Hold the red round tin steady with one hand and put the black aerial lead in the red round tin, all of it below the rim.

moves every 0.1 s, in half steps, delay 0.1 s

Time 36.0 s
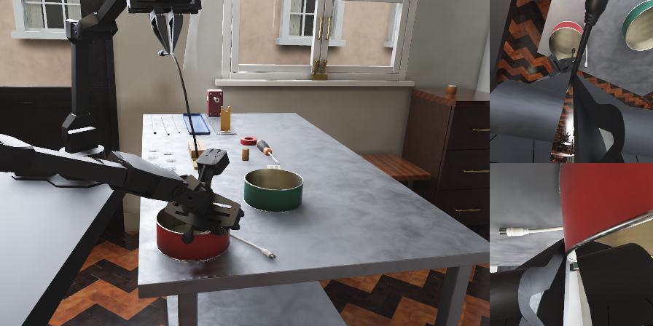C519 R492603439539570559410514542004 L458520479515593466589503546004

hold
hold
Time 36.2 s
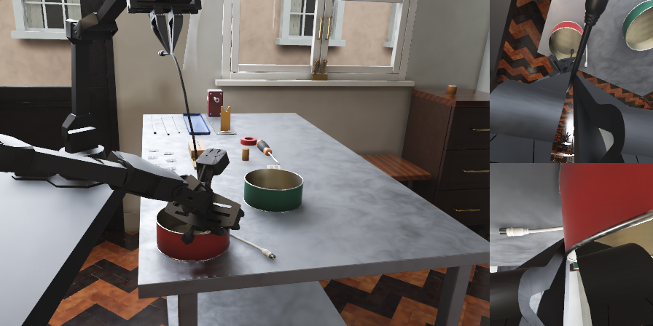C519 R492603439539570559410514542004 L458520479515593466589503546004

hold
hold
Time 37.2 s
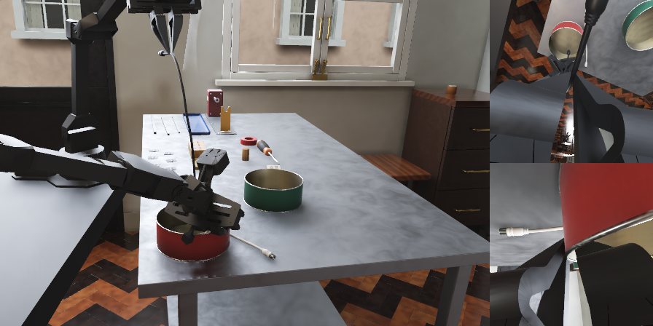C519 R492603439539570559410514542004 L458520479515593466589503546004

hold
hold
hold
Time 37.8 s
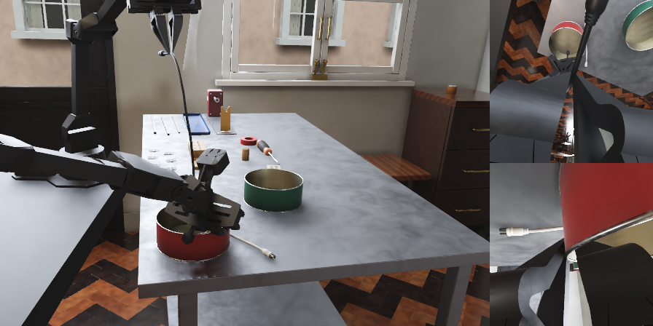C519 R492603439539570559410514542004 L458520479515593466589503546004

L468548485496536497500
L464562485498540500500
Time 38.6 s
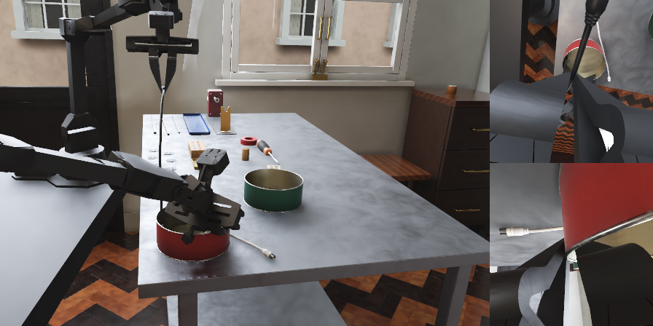C519 R492603439539570559410514542004 L453540477501595468598506521004

L547552537527468510500
L547554539529470512500
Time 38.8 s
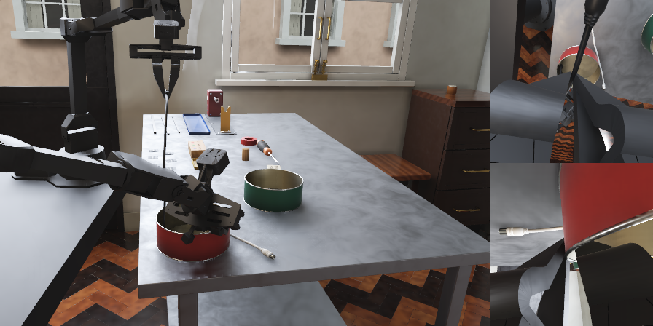C519 R492603439539570559410514542004 L456546479501597475596506527004

L538552532525480512500
L527556524522490513500
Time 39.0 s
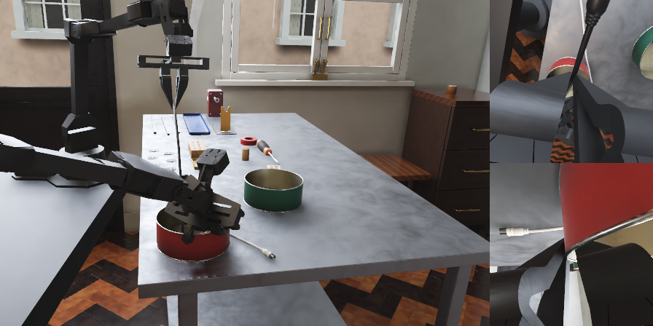C519 R492603439539570559410514542004 L459552482499599484593507536004

L517560523522498515500
L511564524521502519500
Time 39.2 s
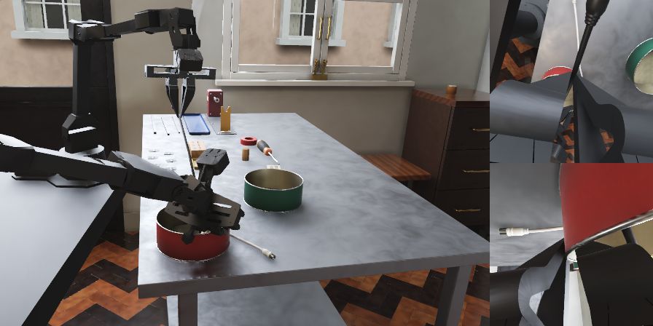C519 R492603439539570559410514542004 L461557485495599491592509539004

L504566529521502521500
L499568532523500524500
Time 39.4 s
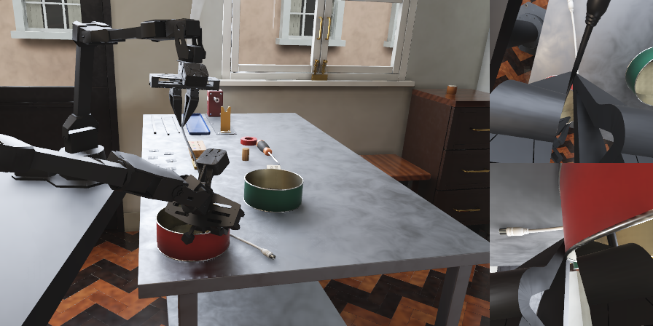C519 R492603439539570559410514542004 L462562486490599497591511540004

L495572521523498524500
L492576501521496523500
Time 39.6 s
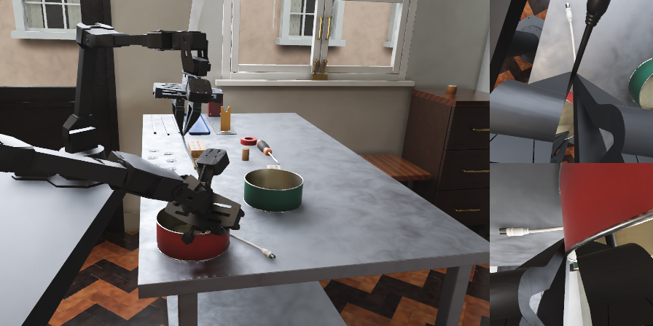C519 R492603439539570559410514542004 L462568488483598503590514540004

L488576472519492521500
L486572445515488518500
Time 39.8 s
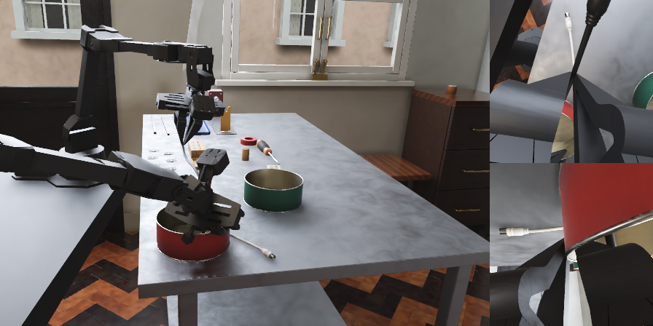C519 R492603439539570559410514542004 L462575489476597509589518542004

L491558422510480516500
L503542411504468515500
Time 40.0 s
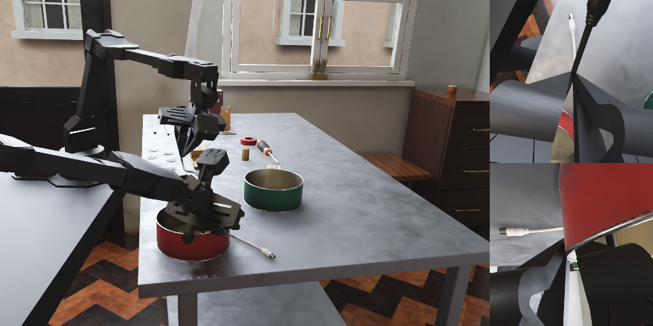C519 R492603439539570559410514542004 L461582487469594514586521547004

L521526412498452512500
L536512418492438511500
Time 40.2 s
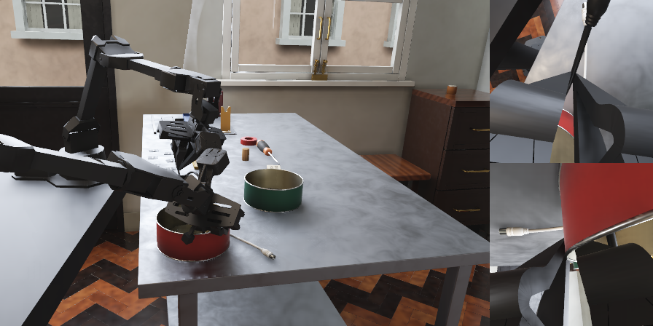C519 R492603439539570559410514542004 L460587480464592514581523554004

L547500428489430506500
L553492441489426504500
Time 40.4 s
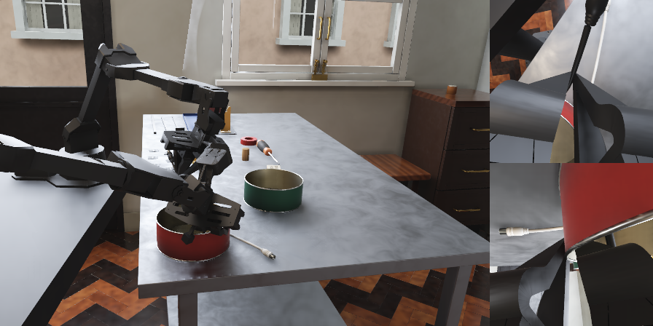C519 R492603439539570559410514542004 L462590474458591508570526566004

L551488453490430503500
L544486460490438501500
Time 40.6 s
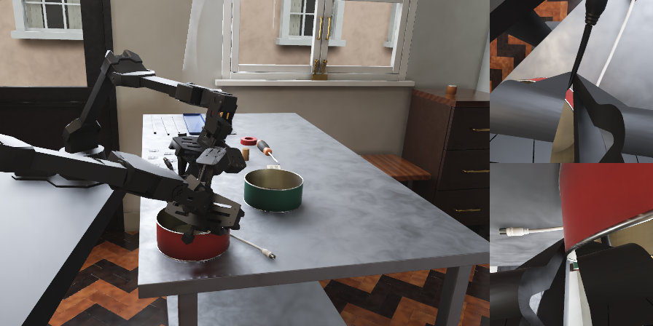C519 R492603439539570559410514542004 L465591469456590498554529579004

L530484472492458497500
hold
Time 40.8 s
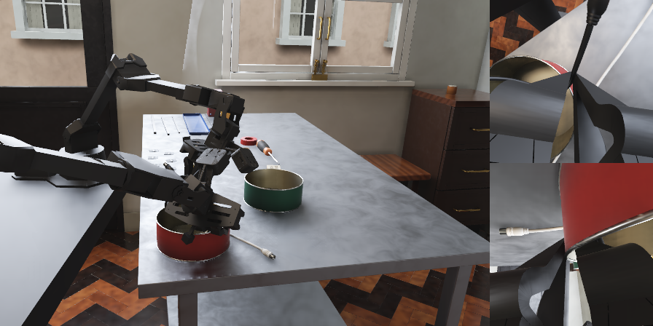C519 R492603439539570559410514542004 L469592466455589489538530587004

hold
hold
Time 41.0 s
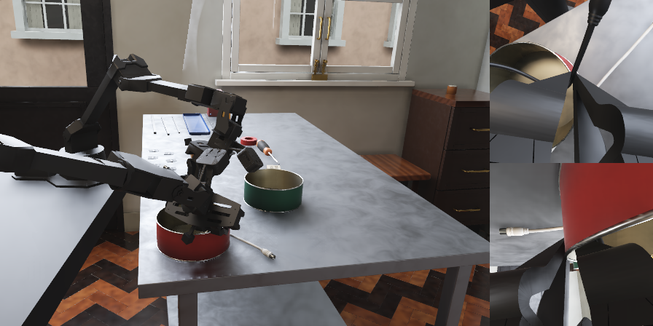C519 R492603439539570559410514542004 L470592464456589485532531590004

hold
hold
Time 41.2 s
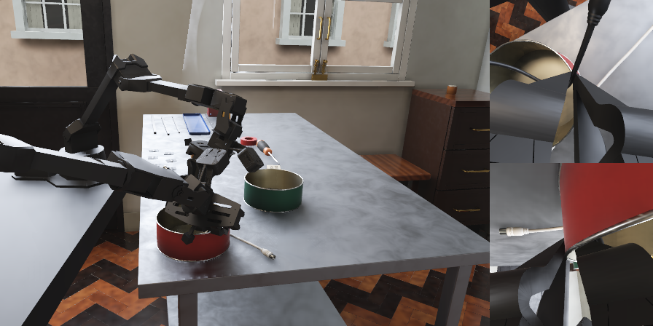C519 R492603439539570559410514542004 L470592464457589484531531590004

L503478505497510495500
L498474514499524494500
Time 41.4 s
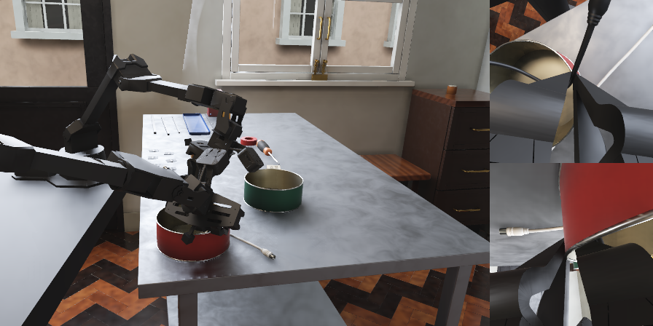C519 R492603439539570559410514542004 L470592464457589484531531590004

L493470523501538492500
L488468529503544490500
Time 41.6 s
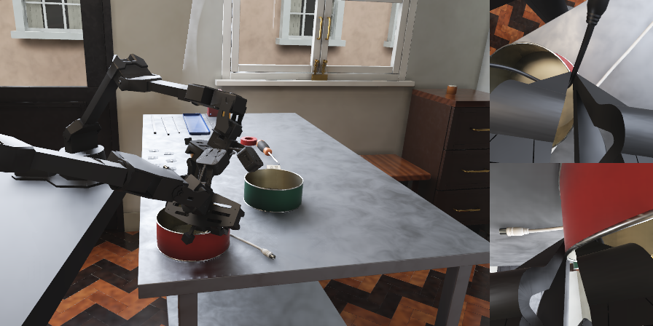C519 R492603439539570559410514542004 L470592465456589486535531589004

L483462530504550486500
L482452530502554484500
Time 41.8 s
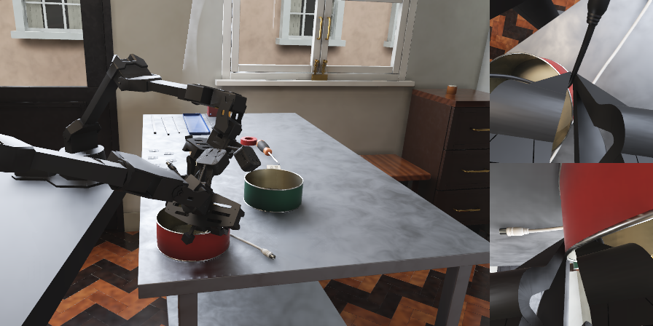C519 R492603439539570559410514542004 L469591468456589493545529585004

L481438534499556480500
L483424536497554477500
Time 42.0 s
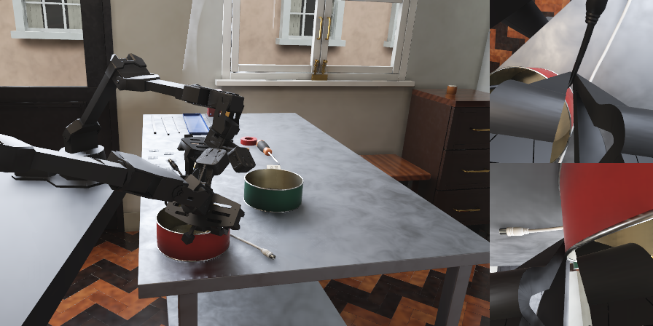C519 R492603439539570559410514542004 L468591471457590501557526577004

L484414540494552475500
L486408540490548472500
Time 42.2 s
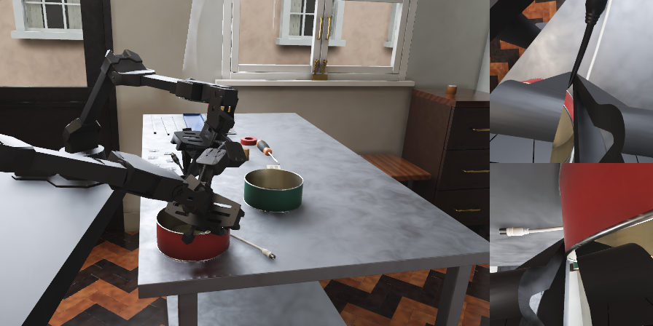C519 R492603439539570559410514542004 L467588474461592507570524567004

L486400538486544470500
L487394534481540467500
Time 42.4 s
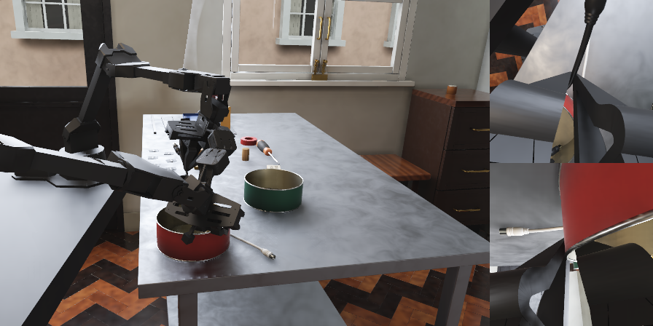C519 R492603439539570559410514542004 L466583477468594511580521556004

L486388528477534466500
L487384520472528468500
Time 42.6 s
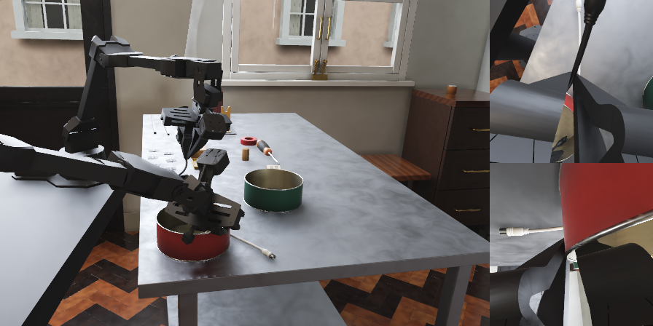C519 R492603439539570559410514542004 L465577480475596511587517546004

L490384513470520471500
L495384507466514473500
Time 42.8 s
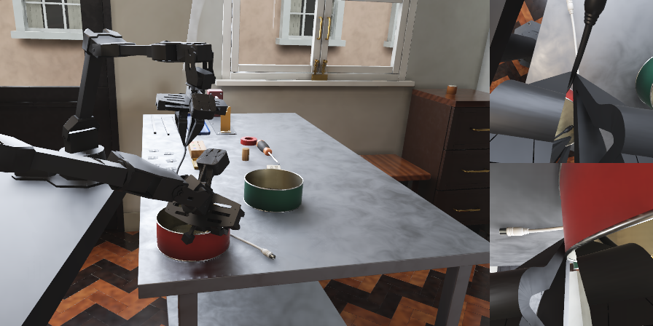C519 R492603439539570559410514542004 L464570482484598506592513537004

L499384506465508475500
L501386504465506477500
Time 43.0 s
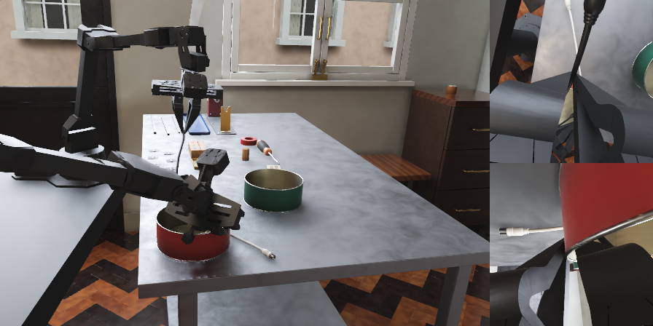C519 R492603439539570559410514542004 L463562482490599499594510532004

L502386502465504479500
L503382496465502479500
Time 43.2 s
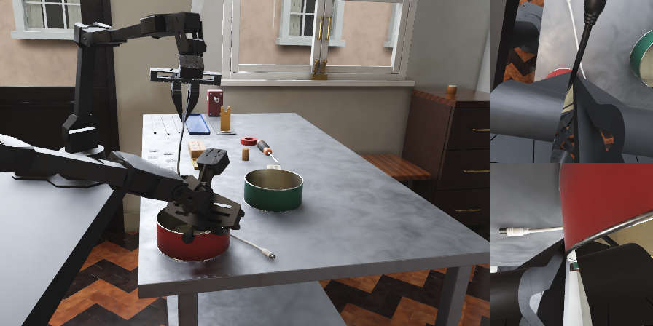C519 R492603439539570559410514542004 L463556482494599492595508529004

L501384494467500479500
L499388492468498481500
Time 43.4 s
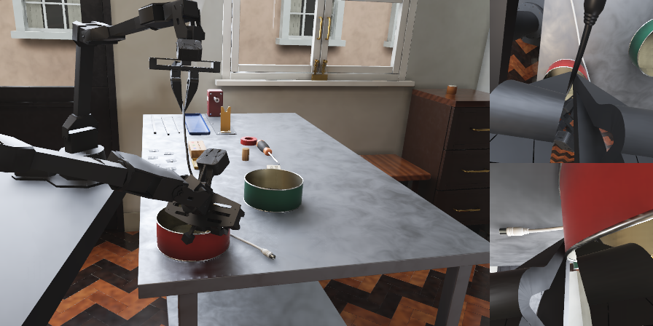C519 R492603439539570559410514542004 L464550482497599484596507528004

L497396493472498482500
L497404495476498484500
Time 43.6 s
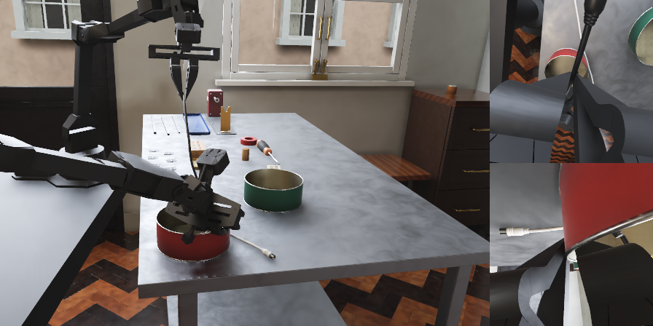C519 R492603439539570559410514542004 L464543481500597477596506527004

L496422499482498487500
hold
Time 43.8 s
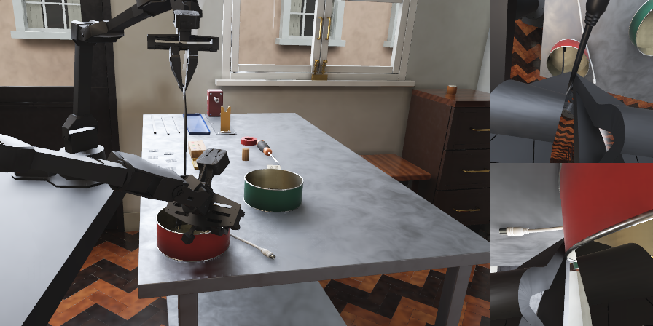C519 R492603439539570559410514542004 L464538480503596471596505527004

L495458505491498491500
hold
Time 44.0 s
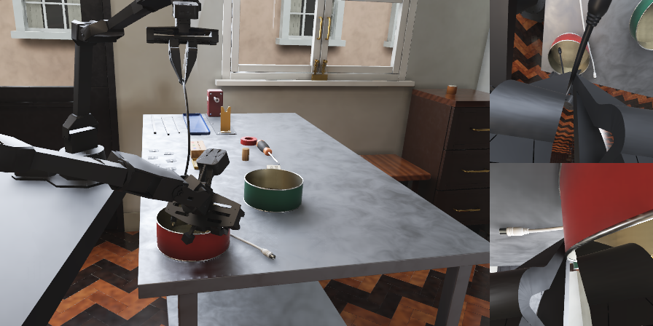C519 R492603439539570559410514542004 L464535479504595469596505527004

hold
hold
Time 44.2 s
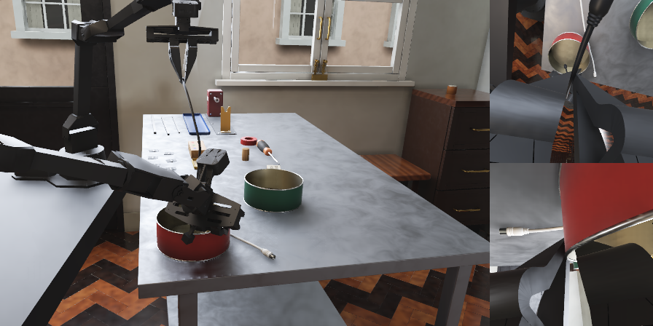C519 R492603439539570559410514542004 L464535479504595468596505527004

hold
hold
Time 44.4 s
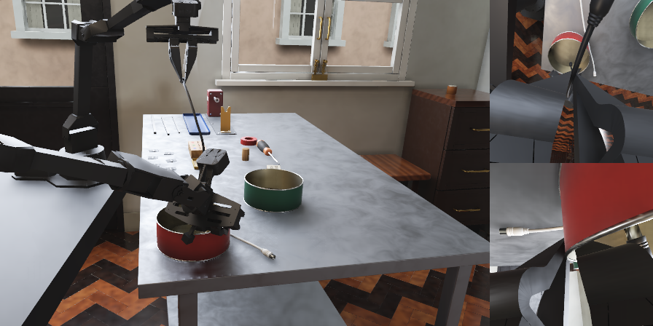C519 R492603439539570559410514542004 L464535479504595468596505527004

hold
hold
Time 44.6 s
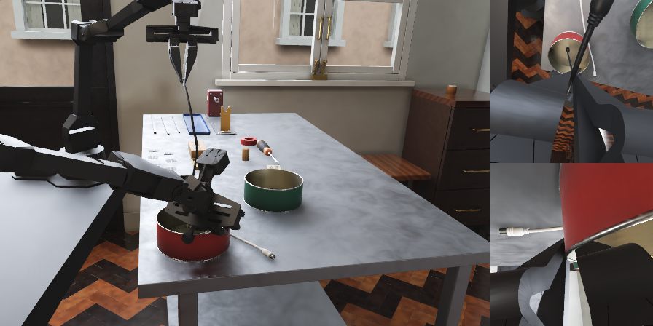C519 R492603439539570559410514542004 L464535479504595468596505527004

hold
hold
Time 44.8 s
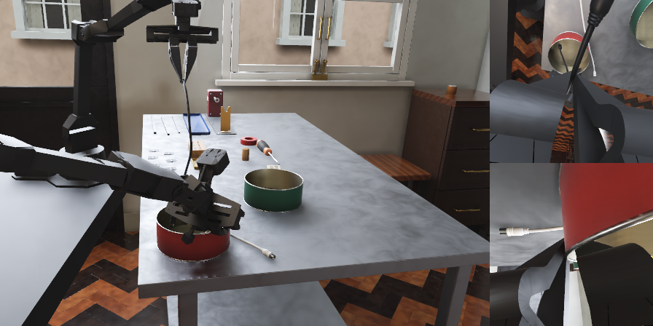C519 R492603439539570559410514542004 L464535479504595468596505527004

hold
hold
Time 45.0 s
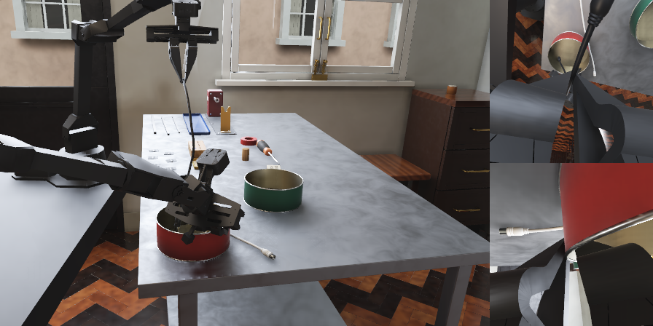C519 R492603439539570559410514542004 L464535479504595468596505527004

hold
hold
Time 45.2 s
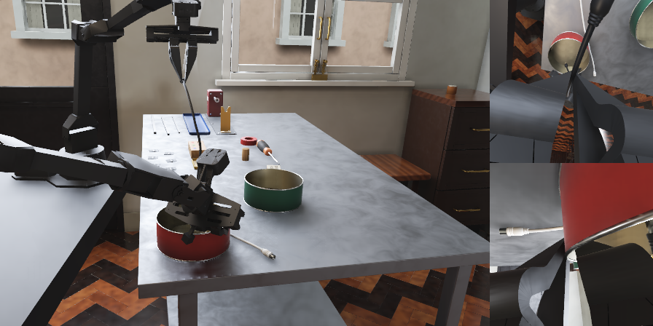C519 R492603439539570559410514542004 L464535479504595468596505527004

hold
hold
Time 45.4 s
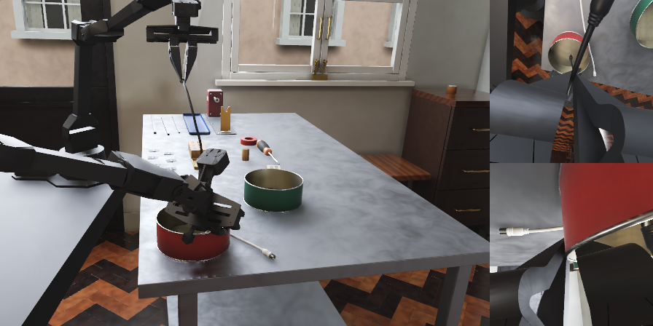C519 R492603439539570559410514542004 L464535479504595468596505527004

hold
hold
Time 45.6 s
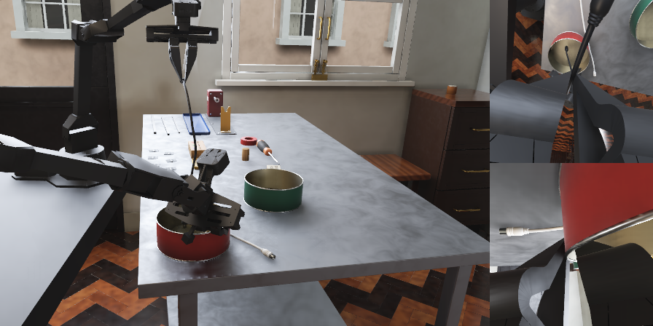C519 R492603439539570559410514542004 L464535479504595468596505527004

hold
hold
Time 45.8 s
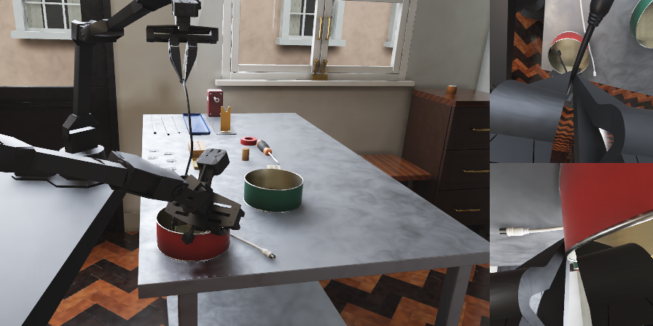C519 R492603439539570559410514542004 L464535479504595468596505527004

hold
hold
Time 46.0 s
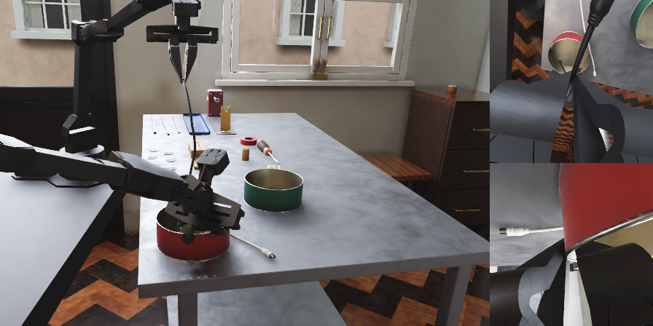C519 R492603439539570559410514542004 L464535479504595468596505527004

hold
hold
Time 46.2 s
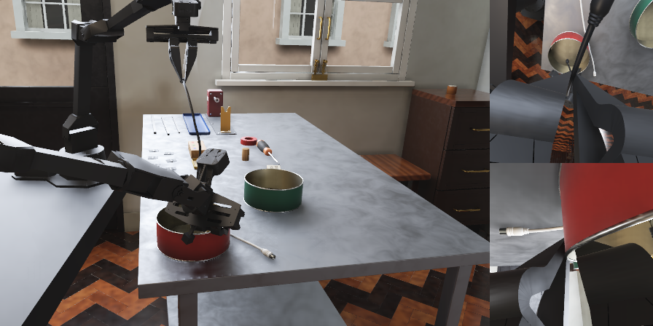C519 R492603439539570559410514542004 L464535479504595468596505527004

hold
hold
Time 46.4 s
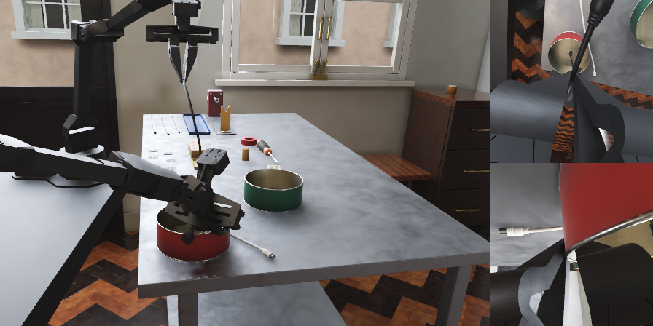C519 R492603439539570559410514542004 L464535479504595468596505527004

hold
hold
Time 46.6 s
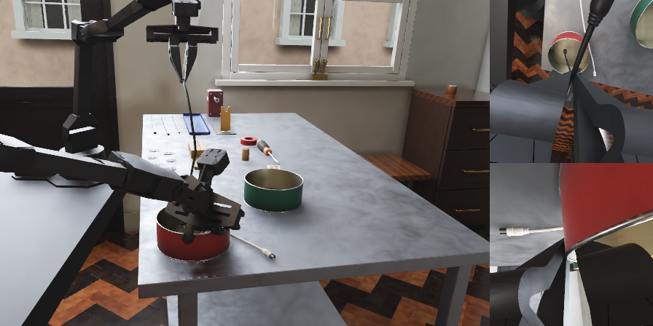C519 R492603439539570559410514542004 L464535479504595468596505527004

hold
hold
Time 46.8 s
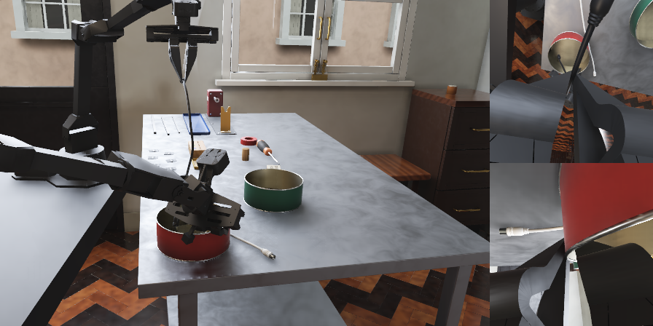C519 R492603439539570559410514542004 L464535479505595468596505527004

hold
hold
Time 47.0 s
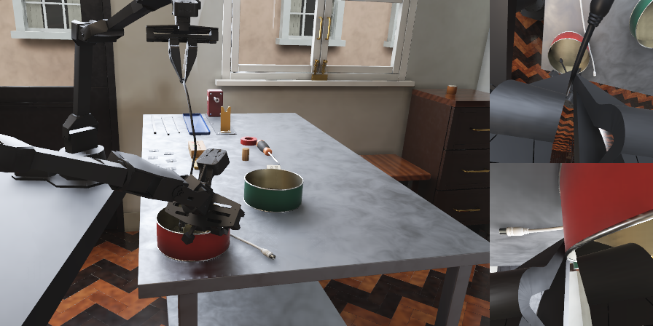C519 R492603440539570559410514542004 L464535479505595468596505527004

hold
hold
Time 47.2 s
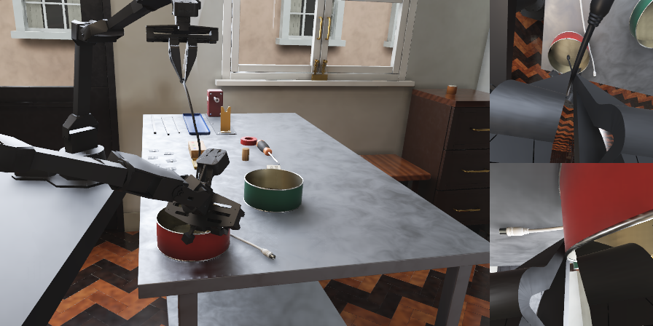C519 R492603440539570559410514542004 L464535479505595468596505527004

hold
hold
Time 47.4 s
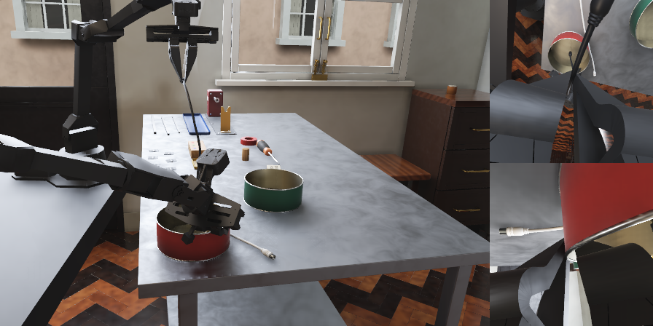C519 R492603440539570559410514542004 L464535479505595468596505527004

hold
hold
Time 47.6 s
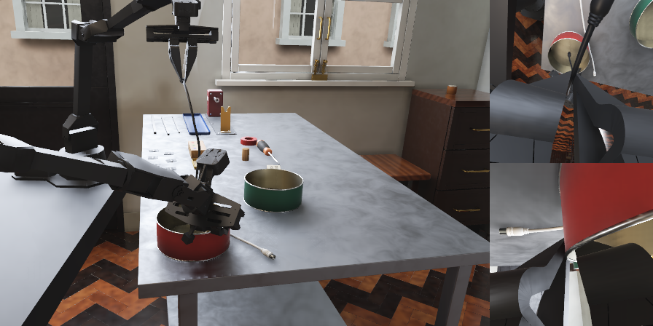C519 R492603440539570559410514542004 L464535479505595468596505527004

hold
hold
